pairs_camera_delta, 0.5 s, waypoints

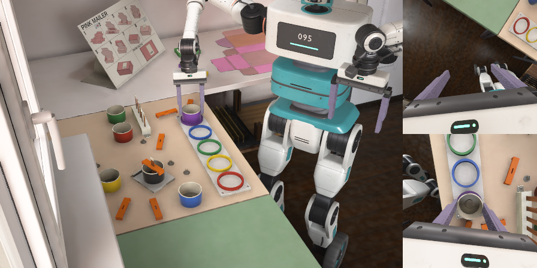R -40 -94 1913, 4 92 39, -100 7 -5, 74. L 446 -39 1389, 3 82 58, -84 -30 46, 128. Base. Camera 1079, -3 -82 -58

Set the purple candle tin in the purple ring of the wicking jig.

R: position x=+1 y=+4 z=+3 rotation rx=+0.0 ry=-0.1 rz=+0.1 grip=+12 | base forward=+0 left=+0 turn_left=+0.0
